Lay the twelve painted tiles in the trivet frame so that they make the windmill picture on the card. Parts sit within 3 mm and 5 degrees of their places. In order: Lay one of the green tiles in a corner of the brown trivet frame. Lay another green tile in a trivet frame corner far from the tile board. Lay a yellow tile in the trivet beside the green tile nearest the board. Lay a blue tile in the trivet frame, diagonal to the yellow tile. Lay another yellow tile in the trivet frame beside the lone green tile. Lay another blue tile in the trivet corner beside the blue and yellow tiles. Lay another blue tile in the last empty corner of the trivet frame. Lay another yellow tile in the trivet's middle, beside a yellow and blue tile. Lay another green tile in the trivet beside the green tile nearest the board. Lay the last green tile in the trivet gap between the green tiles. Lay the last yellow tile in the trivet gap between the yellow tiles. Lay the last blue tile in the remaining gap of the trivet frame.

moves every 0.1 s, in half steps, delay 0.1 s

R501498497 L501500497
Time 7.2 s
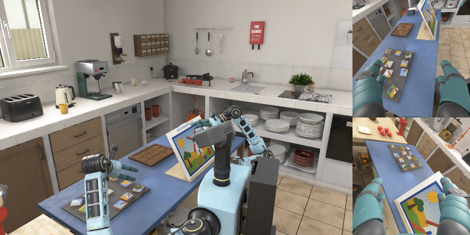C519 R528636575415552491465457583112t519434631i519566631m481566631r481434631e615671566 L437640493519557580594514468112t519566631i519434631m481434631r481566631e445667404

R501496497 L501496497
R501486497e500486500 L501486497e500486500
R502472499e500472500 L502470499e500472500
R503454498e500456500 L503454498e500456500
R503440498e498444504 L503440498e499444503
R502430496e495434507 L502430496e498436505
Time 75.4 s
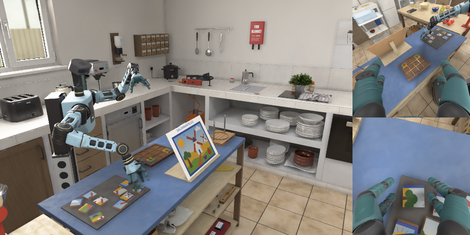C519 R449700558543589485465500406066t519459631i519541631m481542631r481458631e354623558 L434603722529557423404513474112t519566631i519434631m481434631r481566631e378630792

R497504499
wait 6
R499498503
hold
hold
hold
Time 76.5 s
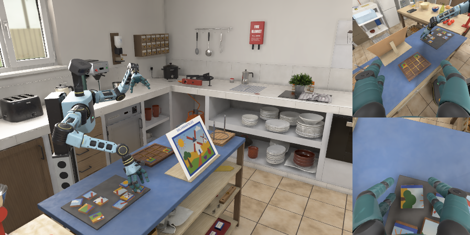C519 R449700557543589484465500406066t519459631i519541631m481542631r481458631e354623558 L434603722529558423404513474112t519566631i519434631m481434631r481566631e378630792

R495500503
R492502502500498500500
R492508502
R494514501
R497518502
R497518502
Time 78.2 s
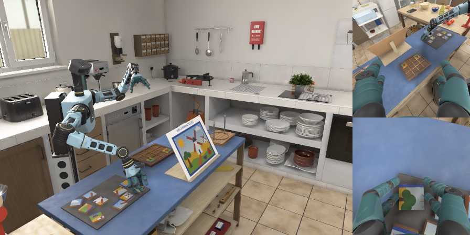C519 R448704558543589484466500406042t519471631i519530631m481535631r481466631e355623558 L434603722529557423404514474112t519566631i519434631m481434631r481566631e378630792

R499500498t500502499i500495498m500492499r500508499
R499496498t500503498i500492497m500487497r500513497
R499492498i500491497m500486497r500514497
R499482498
R498476501
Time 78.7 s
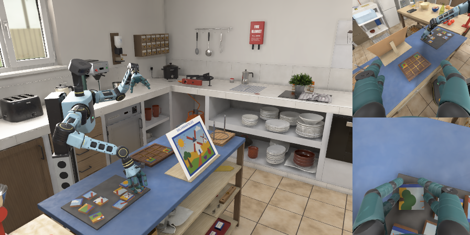C519 R448704557542589484466500406025t519477629i519519629m481533631r481467631e355623558 L434603722529558423404513474112t519566631i519434631m481434631r481566631e378630792

R497472502i500499500
R498476504
hold
hold
R498496501
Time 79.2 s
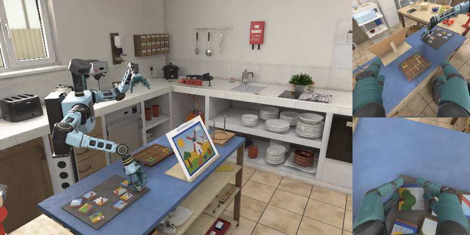C519 R448700557543589484466500406023t519478629i519518629m481533631r481467631e354623558 L434603722529558423404513474112t519566631i519434631m481434631r481566631e378630792

hold
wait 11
R496484514499508498500
R495470528501516497500
R495464549500530496500
R494464563500540496500
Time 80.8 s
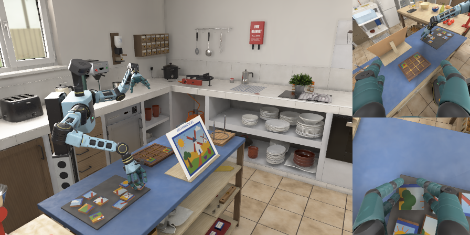C519 R448698559542589483463500407023t519478629i519518629m481533631r481467631e353623558 L434603722529558423404513474112t519566631i519434631m481434631r481566631e378630792

R494472575499546494500
R494476579499550494500
R494482582497550495500
R493484580497552495500
R493488580497552495500
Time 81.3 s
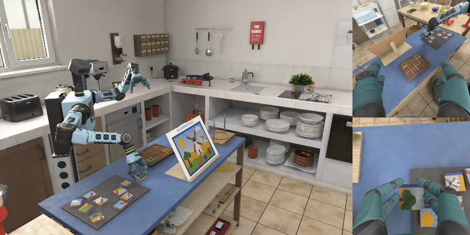C519 R447692574538587469434501425023t519478629i519518629m481533631r481467631e361624558 L434603722529558423404513474112t519566631i519434631m481434631r481566631e378630792

R492488583497552495500
R492490583497550495500
R492492583495550496500
R492494583495552496500
R493496585496552498500e602510550
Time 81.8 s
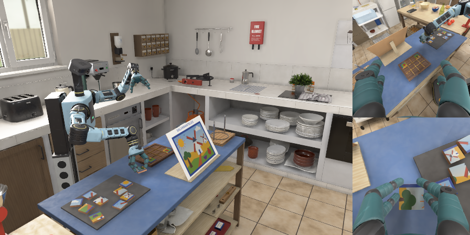C519 R445691589528585455412503452023t519478629i519518629m481533631r481467631e378626564 L434603722529558424404514474112t519566631i519434631m481434631r481566631e378630792

R493496585496552498500
R491496586496550498500
R490496584494550497500
R490498584494550497500
R491500586495552498500e578514577
